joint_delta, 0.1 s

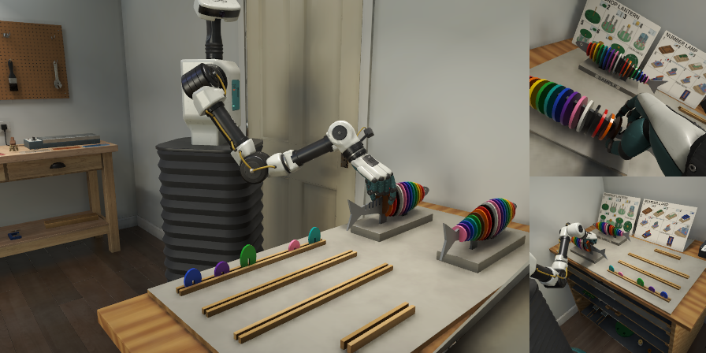R joints 30 0 88 -14 -78 39, 601 -263 112, 16 16 -97, 80 -60 3, 27, tips 15 18 124, 15 75 125, 7 45 62, -10 42 56, -22 41 51. Torso joints 414. Base. Camera 565 -1468 439, -25 94 -22, 97 25 -1

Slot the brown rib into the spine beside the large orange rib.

R498501495500507502485t500513498i501489498m500500500r500500500l501499500 B500500500
